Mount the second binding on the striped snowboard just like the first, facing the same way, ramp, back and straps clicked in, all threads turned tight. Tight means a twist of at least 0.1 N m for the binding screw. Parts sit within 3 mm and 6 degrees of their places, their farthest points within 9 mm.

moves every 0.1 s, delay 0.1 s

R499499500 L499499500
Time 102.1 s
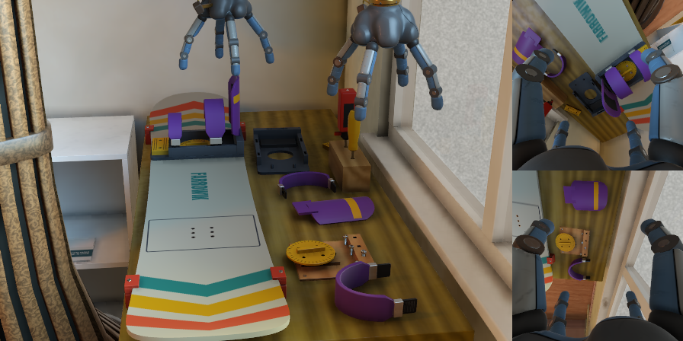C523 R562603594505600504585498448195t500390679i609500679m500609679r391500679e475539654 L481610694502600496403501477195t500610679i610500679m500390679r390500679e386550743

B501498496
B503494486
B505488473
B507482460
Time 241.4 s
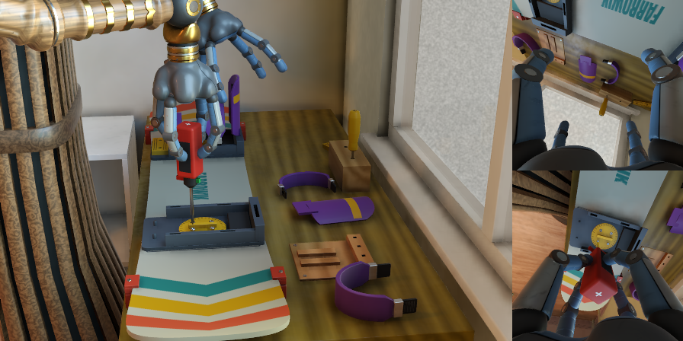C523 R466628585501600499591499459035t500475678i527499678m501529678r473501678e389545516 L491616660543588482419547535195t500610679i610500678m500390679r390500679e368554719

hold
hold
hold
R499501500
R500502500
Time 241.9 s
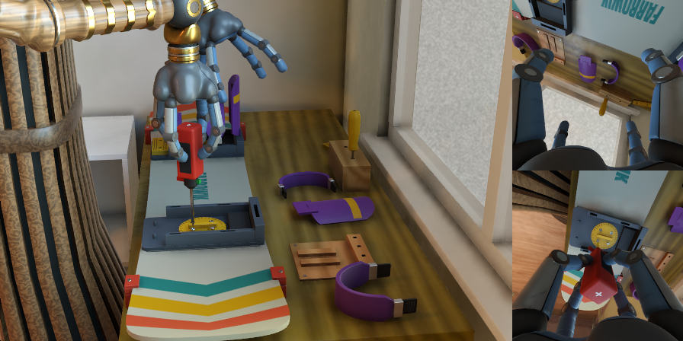C523 R466629585501600499591499459035t500475678i527499678m501529678r473501678e389545516 L491616660543588482419547535195t500610679i610500678m500390679r390500679e368554719

R500503500
R500503501
R499503501
R499502501
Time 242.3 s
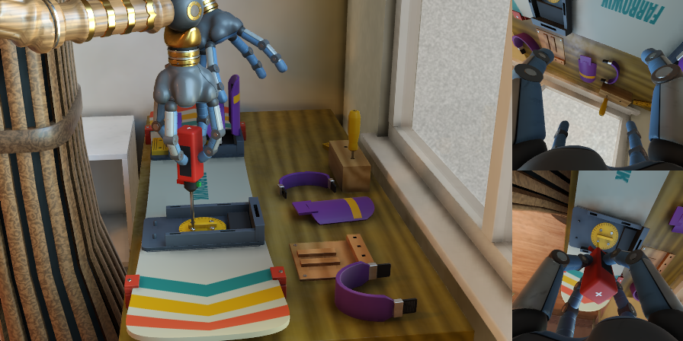C523 R466630585501600499591499459035t500475678i527499678m501529678r473501678e389546517 L491616660543588482419547535195t500610679i610500678m500390679r390500679e368554719

R500502500
R500504500
R499505500
hold
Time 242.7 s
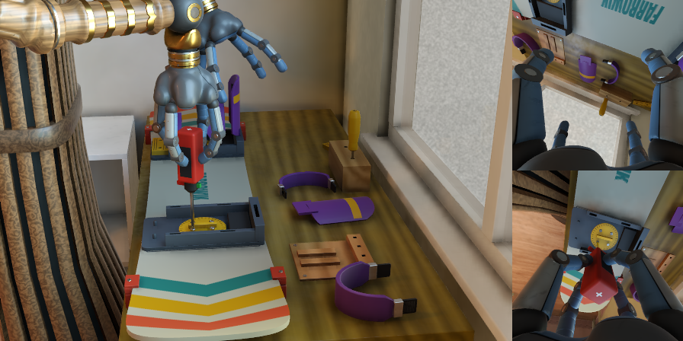C523 R466631585501600499591499459035t500475678i528499678m501529678r473501678e389546517 L491616660543588481419547535195t500610679i610500678m500390679r390500679e368554719

R500506499
hold
hold
R499505499
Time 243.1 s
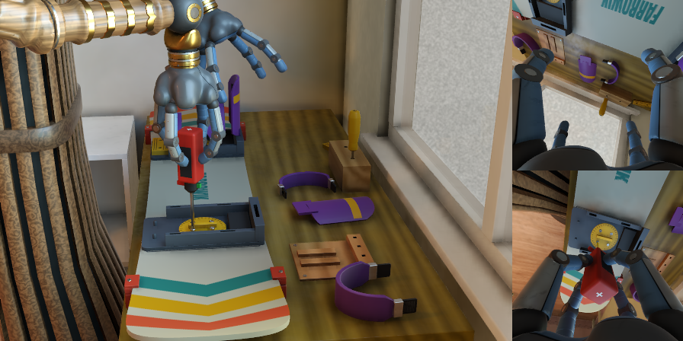C523 R466631585501600499591499459035t500475678i528499678m501529678r473501678e389546517 L491616660543588481419547535195t500610679i610500678m500390679r390500679e368554719

hold
Ri456502468r542497470
hold
hold
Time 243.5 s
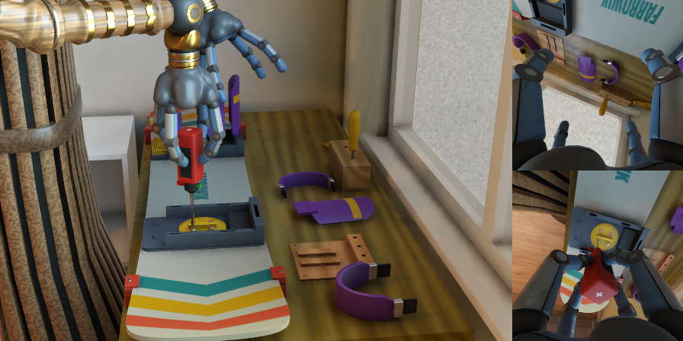C523 R466631585501600499591499459035t500475678i528500678m501529678r473501678e389546517 L491616660543588481419547535195t500610679i610500678m500390679r390500679e368554719

hold
hold
R500505500
hold
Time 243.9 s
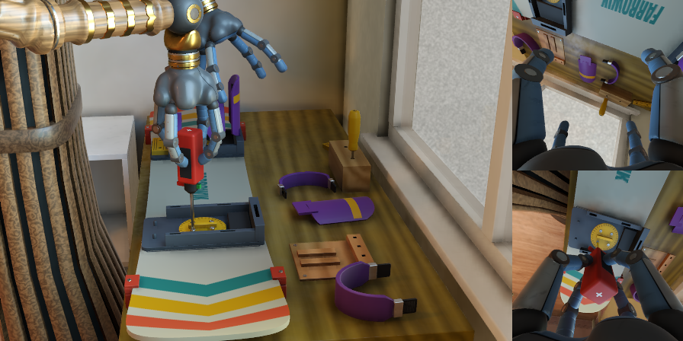C523 R466631585501600499591499459035t500475678i527500678m501529678r473501678e389546517 L491616660543588481419547535195t500610679i610500678m500390679r390500679e368554719

hold
hold
Rm498455468
hold
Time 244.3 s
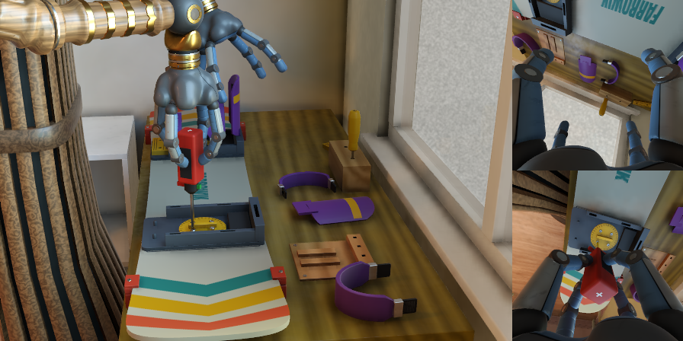C523 R466631585501600499591499459035t500475678i527500678m501529678r473501678e389546517 L491616660543588481419547535195t500610679i610500678m500390679r390500679e368554719

hold
hold
hold
R499504500
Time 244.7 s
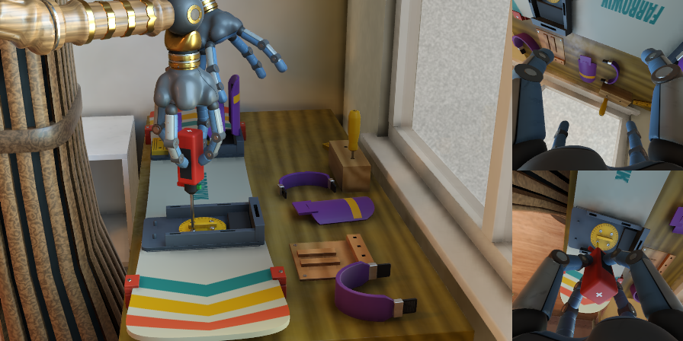C523 R466631585501600499591499459035t500475678i527500678m501529678r473501678e389546517 L491616660543588481419547535195t500610679i610500678m500390679r390500679e368554719

hold
R499504499
hold
hold
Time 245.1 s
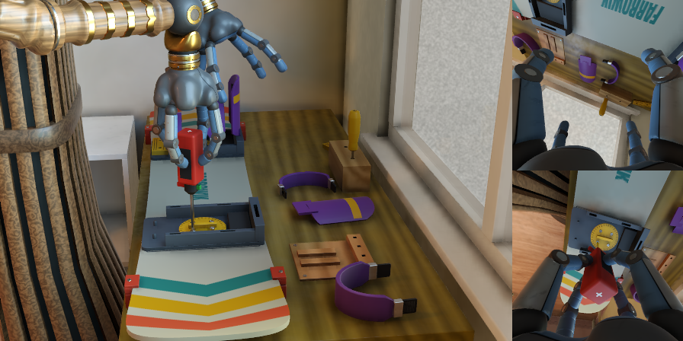C523 R466632585501600499591499459035t500475678i527500678m501529678r473501678e389546517 L491616660543588481419547535195t500610679i610500678m500390679r390500679e368554719

R500504500
hold
hold
hold
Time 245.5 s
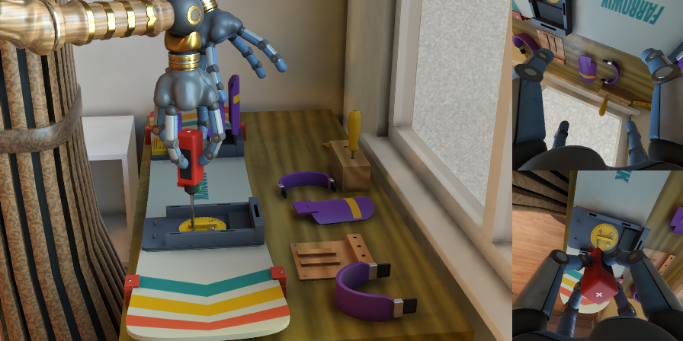C523 R466632585501600499591499459035t500475678i527500678m501529678r473501678e389546517 L491616660543588481419547535195t500610679i610500678m500390679r390500679e368554719

hold
R499504499
hold
hold
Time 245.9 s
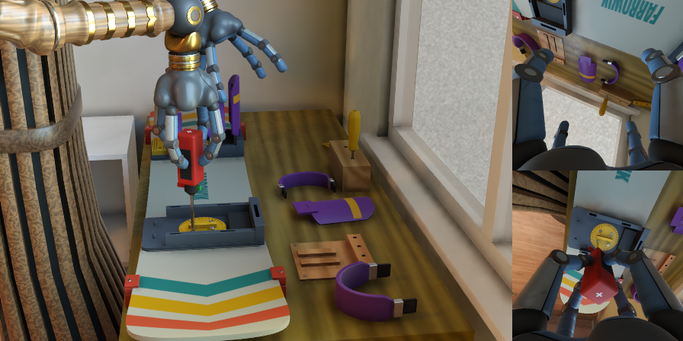C523 R466632585501600499591499459035t500475678i527500678m501529678r473501678e389546517 L491616660543588481419547535195t500610679i610500678m500390679r390500679e368554719

hold
hold
hold
R500504500
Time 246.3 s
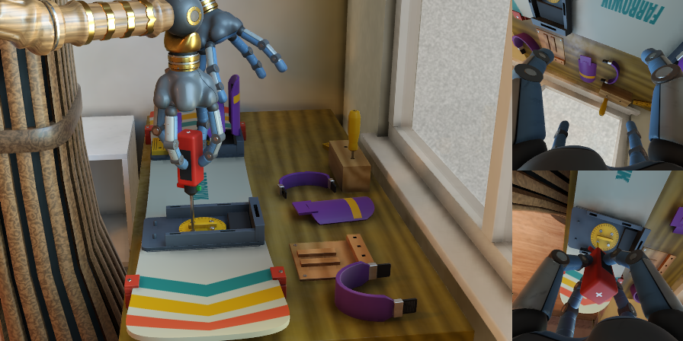C523 R466632585501600499591499459035t500475678i528499678m501529678r473501678e389546517 L491616660543588481419547535195t500610679i610500678m500390679r390500679e368554719

hold
Rm496455468r541496471
hold
Ri455506468m492455468r539493472
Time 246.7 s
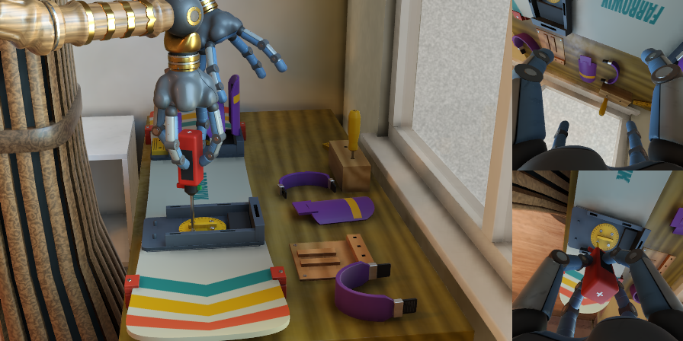C523 R466632585501600499592499460034t500475678i529496678m506529678r475504677e389546517 L491616660543588482419547535195t500610679i610500678m500390679r390500679e368554719

hold
Rt501531480i454508468m489455468r538491473
hold
Rt501531480i454509467m488455468r538490473
hold
R499502500
R499500500t501531480i454510467m488455468r538489473
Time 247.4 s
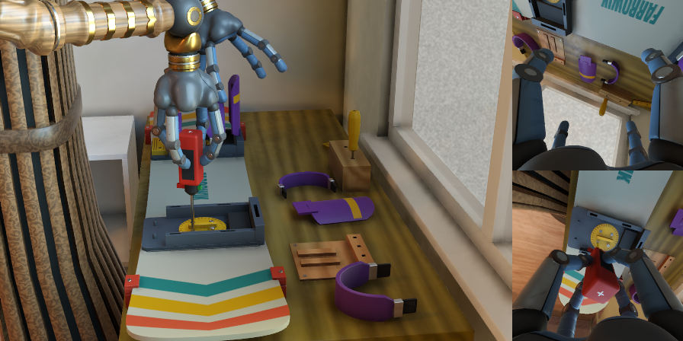C523 R466632585501600499592499461034t500475678i529497678m506529678r475504677e390546516 L491616660543588482419547535195t500610679i610500678m500390679r390500679e368554719

R500499500500500500500
R500497500500497500500t501531480m487455468r538488473
R499496499500494500500t501531480i454511467e507498493
R499495499500492499500t501531479r539488472e508496491
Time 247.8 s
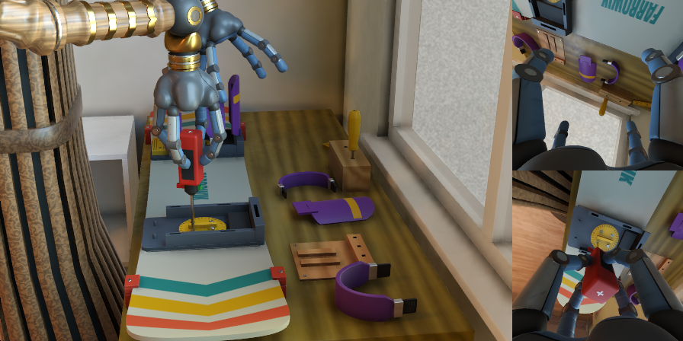C523 R466632585501600499595499468035t500475678i528498678m503529678r474502678e391545514 L491616660543588482419547535195t500610679i610500678m500390679r390500679e368554719

R500493499500494499500t502531479i454509466e506497494
R501490500500498500500t502531479r540491471
R502486501500503500500i457500469m500456469r543500469
R507482503500507499500
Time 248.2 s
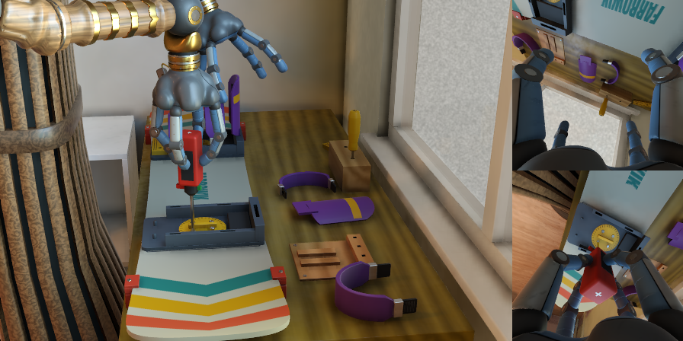C523 R466632584501600499596499474035t500475678i527500678m500529678r473501678e393545513 L491616660543588482419547535195t500610679i610500678m500390679r390500679e368555719

R516481505500510499500
R519492504500510500500
R519500503500508500500
R514502502499506500500
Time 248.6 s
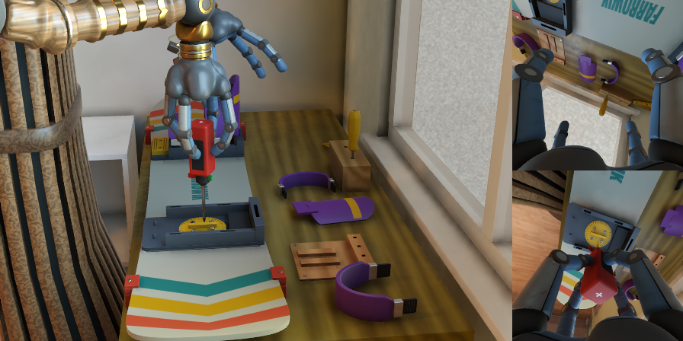C523 R474627586501600499592499461035t500475678i527500678m501529678r473501678e394549519 L491616660543588481419547535195t500610679i610500678m500390679r390500679e368554719

R507502501
R502502500e503500499
hold
hold
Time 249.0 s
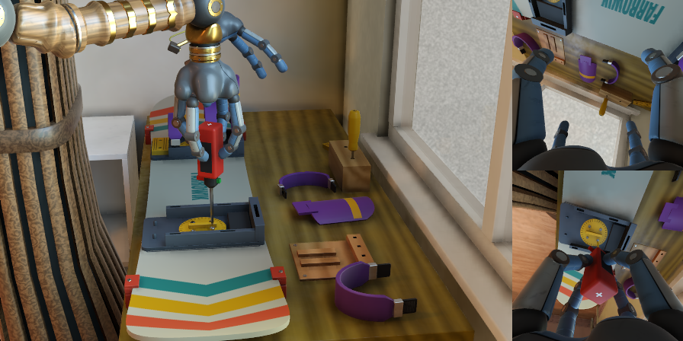C523 R476628586501600498591498459035t500475678i527500678m501529678r473501678e395550521 L491616660543588482419547535195t500610679i610500678m500390679r390500679e368554719

hold
hold
R499500501
R499502502
R499503502t500531480m498455468r542498469
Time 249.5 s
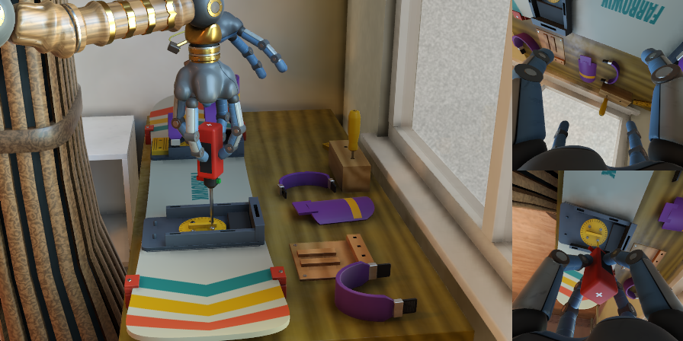C523 R476629586501600498591498459035t500475678i527500678m501529678r473501678e395550521 L491616660543588482419547535195t500610679i610500678m500390679r390500679e368554719

R500503501
R500502501
R499501501
R499502501
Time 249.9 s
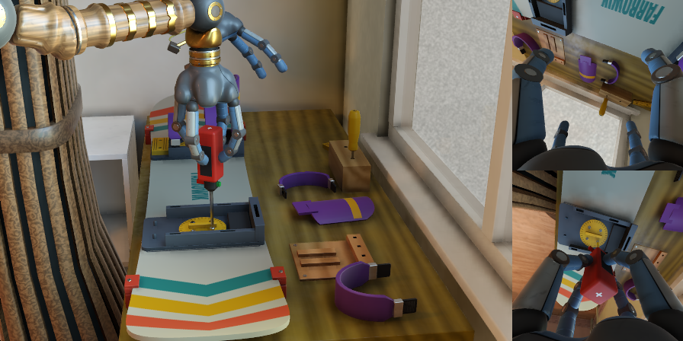C523 R476630586501600498591498459035t500475678i527500678m501529678r473501678e395551521 L491616660543588482419547535195t500610679i610500678m500390679r390500679e368554719

R499503500
R499504500
R500505500
hold
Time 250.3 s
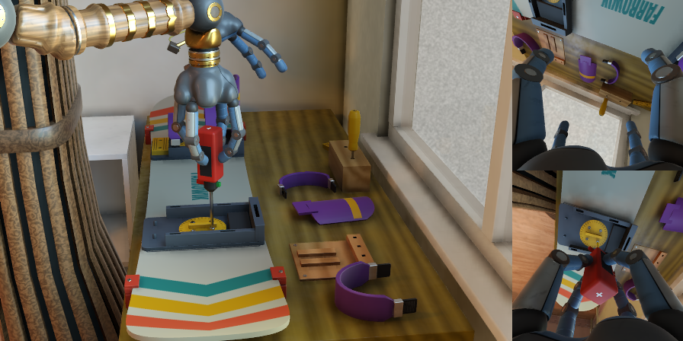C523 R475631586502600498591498459035t500475678i527500678m501529678r473501678e395551521 L491616660543588481419547535195t500610679i610500678m500390679r390500679e368554719

R499505499
hold
hold
hold
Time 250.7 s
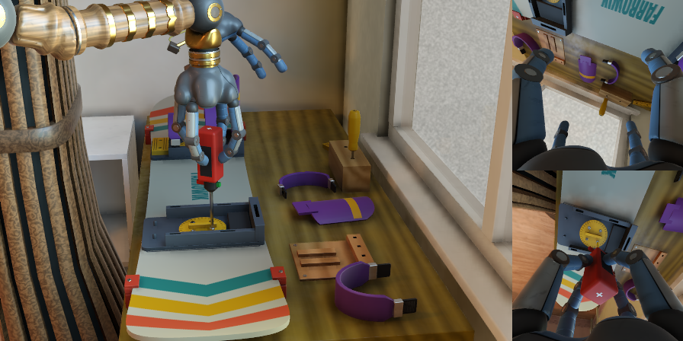C523 R476631586501600498591498459035t500475678i527500678m501529678r473501678e395551521 L491616660543588481419547535195t500610679i610500678m500390679r390500679e368554719

hold
Ri456501469r542498470
hold
hold
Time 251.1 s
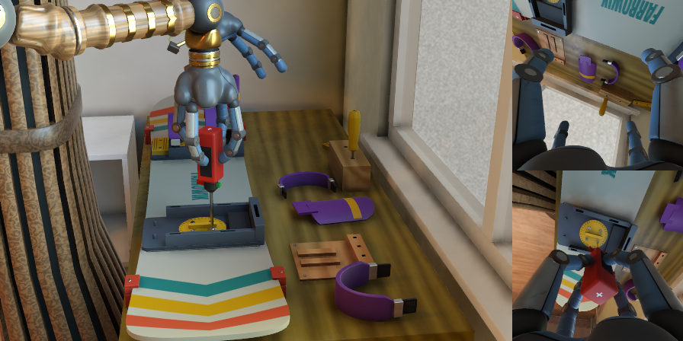C523 R476631586501600498591498459035t500475678i527500678m501529678r473501678e395551521 L491616660543588481419547535195t500610679i610500678m500390679r390500679e368554719

hold
hold
hold
R500504500
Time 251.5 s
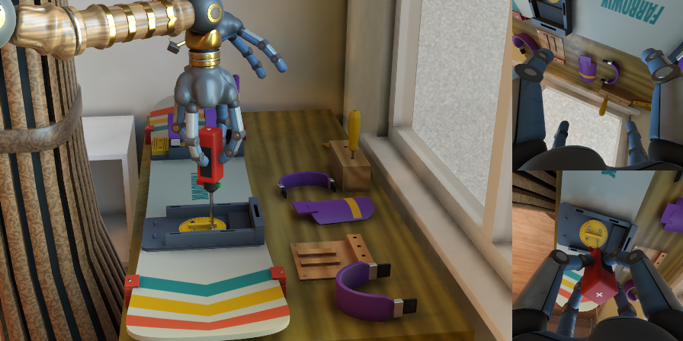C523 R476631586501600498591498459035t500475678i527500678m501529678r473501678e395551521 L491616660543588481419547535195t500610679i610500678m500390679r390500679e368554719

hold
R499504499
hold
hold
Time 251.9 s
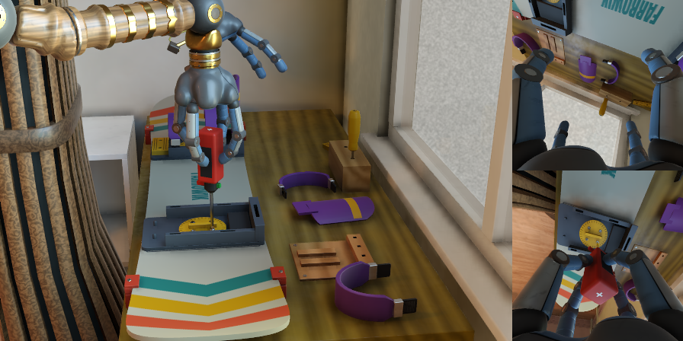C523 R476631586501600498591498459035t500475678i527500678m501529678r473501678e395551521 L491616660543588481419547535195t500610679i610500678m500390679r390500679e368554719

hold
R499504500
hold
hold
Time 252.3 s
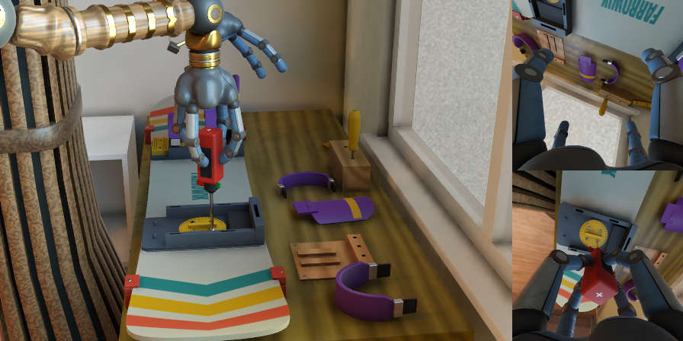C523 R476631586501600498591498459035t500475678i527500678m501529678r473501678e395551521 L491616660543588481419547535195t500610679i610500678m500390679r390500679e368554719

hold
hold
hold
Ri456502468r541497470
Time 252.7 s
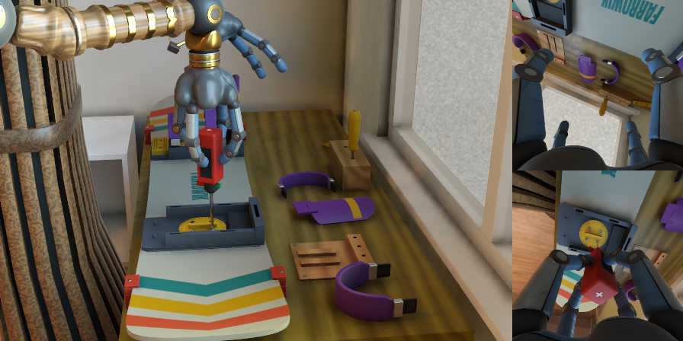C523 R476632586501600498591498459035t500475678i527500678m501529678r473501678e395551521 L491616660543588481419547535195t500610679i610500678m500390679r390500679e368554719

R499504499
hold
hold
hold
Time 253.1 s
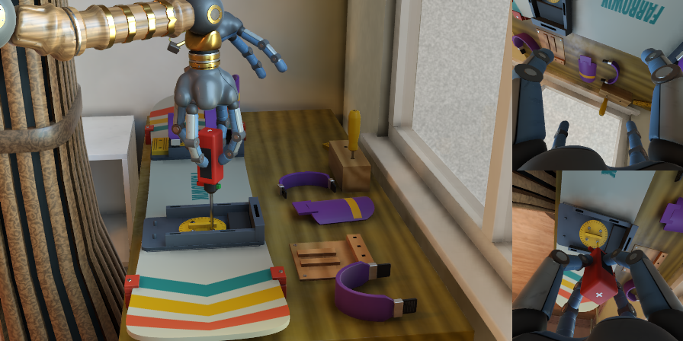C523 R476632586502600498591498459035t500475678i527500678m500529678r473501678e395551521 L491616660543588481419547535195t500610679i610500678m500390679r390500679e368554719

hold
hold
R500504500
hold
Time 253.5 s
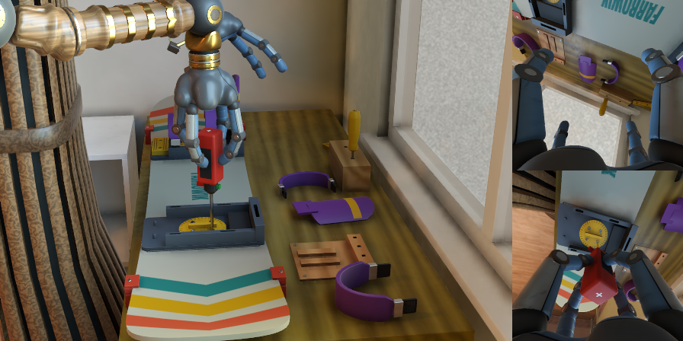C523 R476632586502600498591498459035t500475678i527500678m500529678r473501678e395551521 L491616660543588481419547535195t500610679i610500678m500390679r390500679e368554719

hold
hold
hold
hold
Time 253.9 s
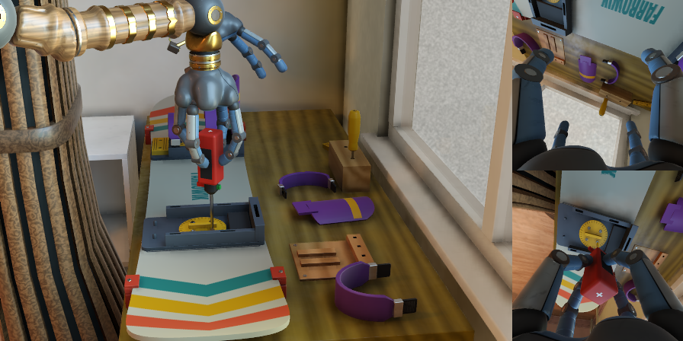C523 R476632586501600498591498459035t500475678i527500678m501529678r473501678e396551521 L491616660543588481419547535195t500610679i610500678m500390679r390500679e368554719

hold
hold
R499504500r541497471
hold
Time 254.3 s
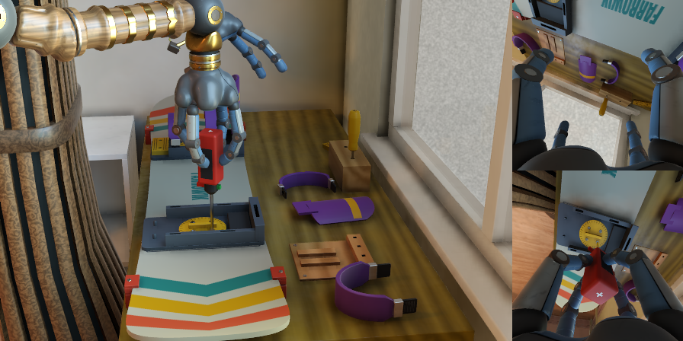C523 R476632586501600498591498460034t500475678i528498678m503529678r474503677e396551521 L491616660543588481419547535195t500610679i610500678m500390679r390500679e368554719

Rm494455469r540494473
Ri455506468m491455469r538492474
R499503500i454508467m488455468r537490474
hold
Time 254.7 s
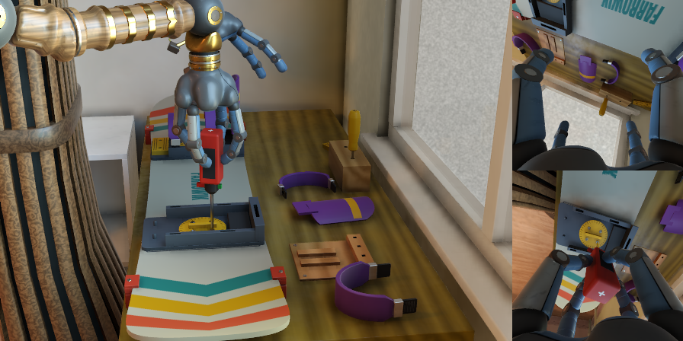C523 R476632586502600499592498461034t500475678i529496678m507529678r476505677e396551521 L491616660543588482419547535195t500610679i610500678m500390679r390500679e368554719

Rt501531480i454509467m487455468r537489474 Lt500496500i496500500m500503500r503500500
R499502499 Lt500491500i491500500m500509500r509500500
R499501499t501531480i454510467m487455468r537488475 Lt500488500i487500500m500513500r512500500
R499499499499502500500 Lt500490500i488500500m500512500r511500500
R499497499499500500500t501531479m486455467r537487474 Lt500493500i495500500m500505500r504500500
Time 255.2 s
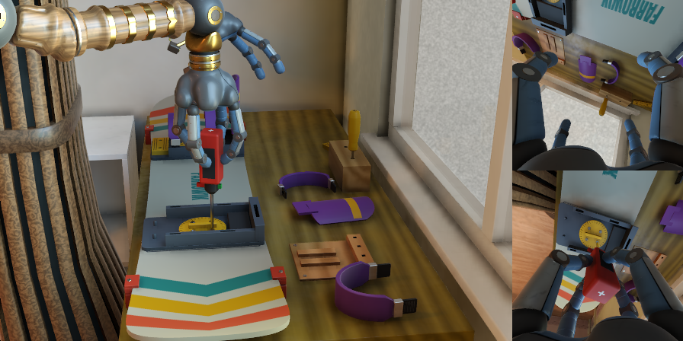C523 R476632586501600498592498461034t500475678i529497678m506529678r475504677e396551521 L491616660543588482419547535174t500597679i597500679m500404679r403500679e368554719

R499496499500497500500t501531480i454511467 Lt500496500i497500500m500503500r504500500
R499496499500494500500t502531479i454511466 Lt500504501i495500501m500505501r504500501
R499495499500493500500t502531479m487455467r538488473e507497492 Lt500503501i493500501m500507501r506500501
R499493500500494500500t502531480 Lt500499500i499500500m499500500r501500500
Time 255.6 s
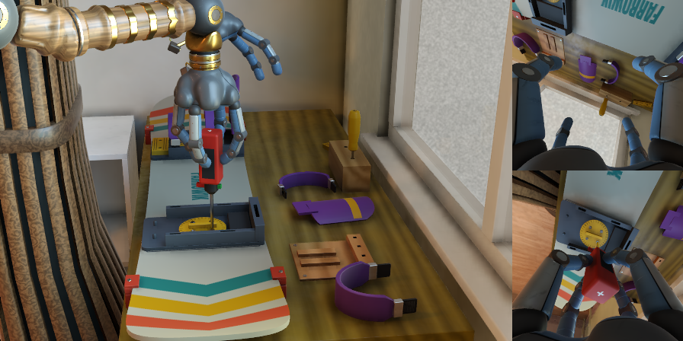C523 R476632586501600499595498470035t500475678i528499678m503529678r474502678e398550518 L491616660543588481419547535169t500597680i592500679m500408679r407500680e368554719

R499490500t502531479 Li498500500m500502500r501500500
R499486500t500531480i457500469m499455469r542499469 Lt500496500i498500500m500503500r503500500
R499483500500504499500 Lt500499500i501500500m500499500r499500500
R499481501500505499500 Lt500500499i503500499m500496499r498500499
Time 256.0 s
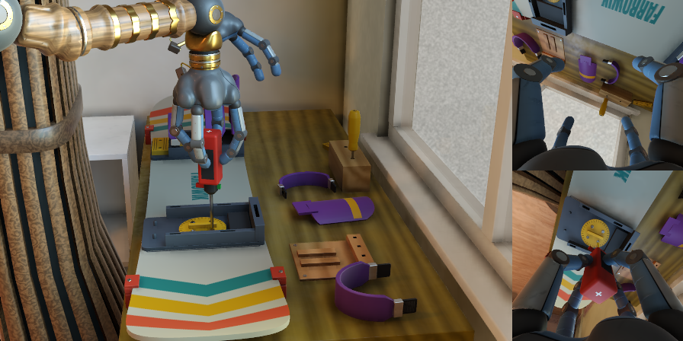C523 R476630586501600499597498474035t500475678i527500678m500529678r473501678e398549517 L491616660543588482419547535163t500593680i589500679m500411679r409500680e368554719

R498493501 Lt500500499
hold
R500500500500501500500 Li501500500
hold
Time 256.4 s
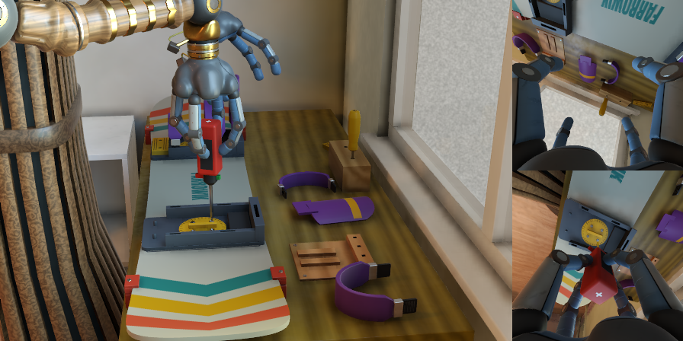C523 R475627586502600498595498470035t500475678i527499678m501529678r473501678e397549518 L491616660543588481419547535167t500593679i593500678m500407679r407500679e368554719

hold
hold
L499499502
hold
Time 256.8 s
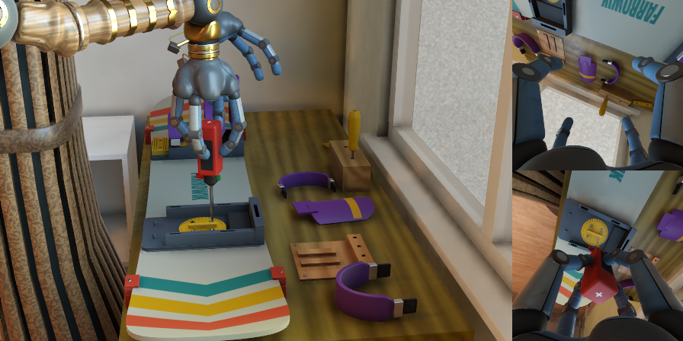C523 R475627586502600499595498470035t500475678i527499678m501529678r473501678e397550518 L491616660543588482419547535167t500593679i593500679m500406679r407500679e368554719

hold
hold
R505496503500501499500 Lt500494500i494500500m500507500r505500500
R512492506500502498500 Lt500488500i488500500m500512500r511500500
R520488509500503497500 Lt500489500i487500500m500513500r512500500
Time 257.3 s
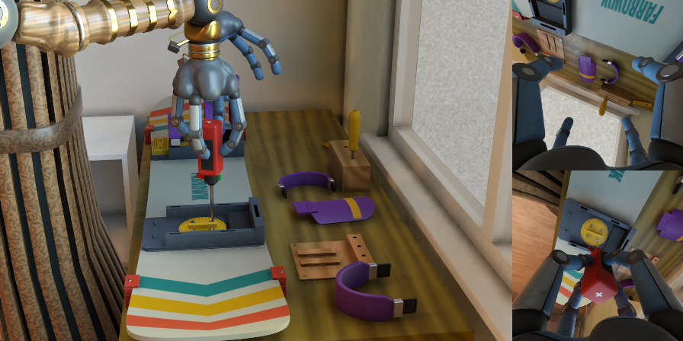C523 R477626587503600498595497469035t500475678i527499678m501529678r473501678e398551520 L491616660543588482419547535160t500590679i590500679m500410678r409500679e367554719

R527484513500504495500e513512515 L500500501t500493500i487500500m500513500r512500500
R534480516500505493500i457502469m498455468r542498469e517515520 Lt500496500i487500500m500513500r512500500
R540478518500505492500e519517526 Lt500496500i487500500m500513500r512500500
R542477519500506492500e521517530 Lt500494500i488500500m500512500r512500500
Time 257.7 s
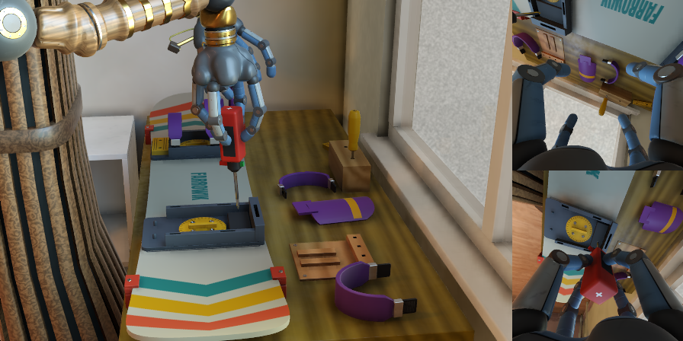C523 R491619592511599498592489463035t500475678i527500678m501529678r473501678e405557529 L491616660543588482419547535133t500580679i573500679m500427678r425500679e368554719

R541477520500506492500e522516531 Lt500492500i488500500m500512500r512500500
R541477520500506492500e522515532 Lt500491500i488500500m500512500r512500500
R541477519500506492500e522514534 Lt500489500i488500500m500512500r512500500
R541477519500506492500e522513536 Lt500488500i495500500m500504500r511500500
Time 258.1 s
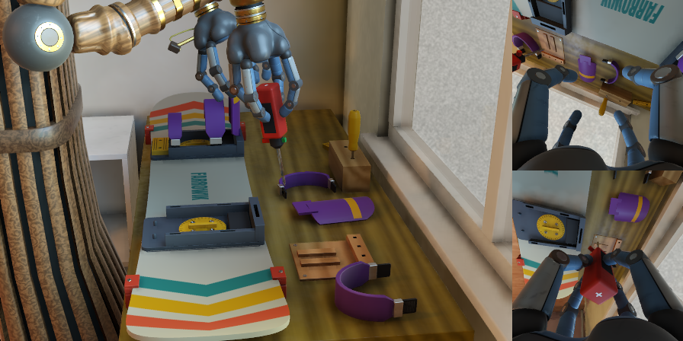C523 R514608600523597496586478454035t500475678i527500678m500529678r473501678e416564543 L491616660543588482419547535106t500568679i557500679m500443679r441500679e368554719

R540477519500506492500 Lt500488500i495500500m500505500r505500500
R537479522501504493500 Lt500488500i497500500r504500500
R533482526501501495500 Lt500498499i494500499m500506499r505500499
R526486532500497498500 Lt500499500i499500500m500501500r502500500
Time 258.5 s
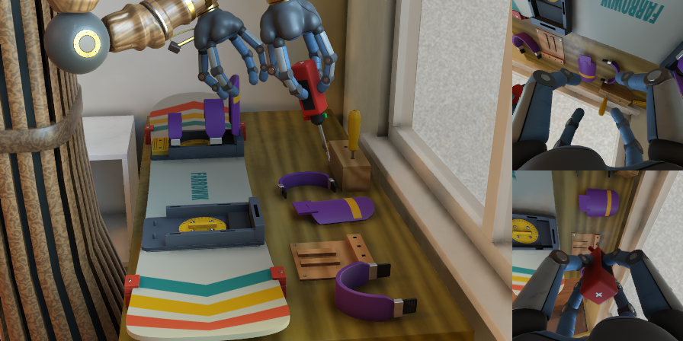C523 R530600608531595495581471448035t500475678i527500678m500529678r473501678e427568560 L491616660543588482419547535088t500555679i553500679m500447679r447500679e368554719

R520490539501493500500 Lt500499500r501500500
R514494545502489503500 Lt500495500i497500500m500503500r503500500
R509498548502486506500 Lt500499500i501500500m500500501r499500500
R506499549502484507500 Lt500499500i498500500m500502500r501500500
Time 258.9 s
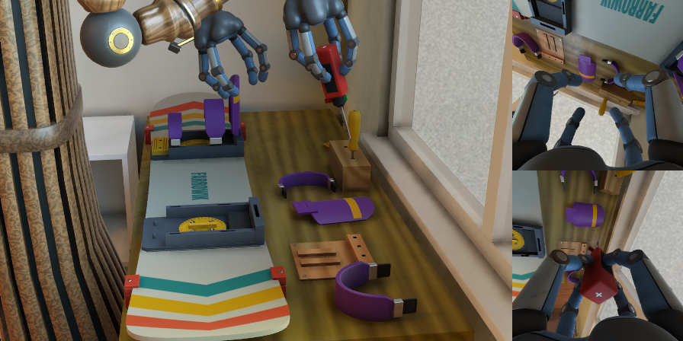C523 R540598628526597501589476461035t500475678i527500678m500529678r473501678e438569579 L491616660543588481419547535083t500553679i550500678m500450678r450500679e367554719

R506499550502484507500 Lt500499500i502500500m500499500r498500500
R507499550502485506500 Lm500499500
R507499550503485506500
R506500550503485507500e521487542
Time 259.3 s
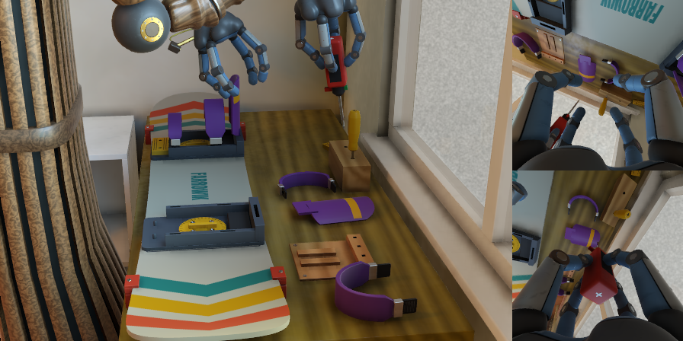C523 R543598648516598508597486480035t500475678i527500678m500529678r473501678e449565596 L491616661543588481419547535083t500552679i552500678m500449679r449500679e367554719

R507500549503485507500e521484542
R507504548502487506500
R508509545500489504500
R509516542498493502500
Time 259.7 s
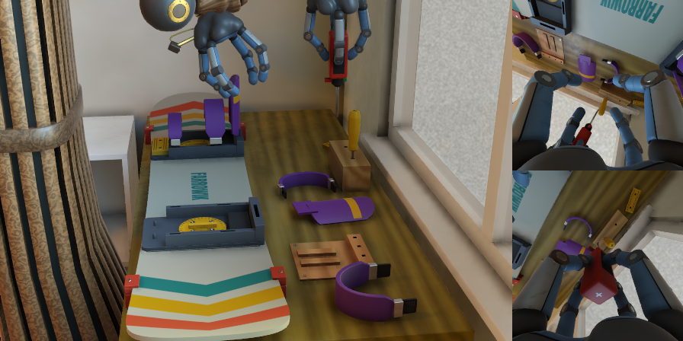C523 R548601671503599513600497502035t500475678i527500678m500529678r473501678e459557613 L491616661543588481419547535083t500552678i552500678m500449679r448500679e367554719

R510522539497496500500
R511527537495499499500
R511531534494501498500
R510531529495501498500
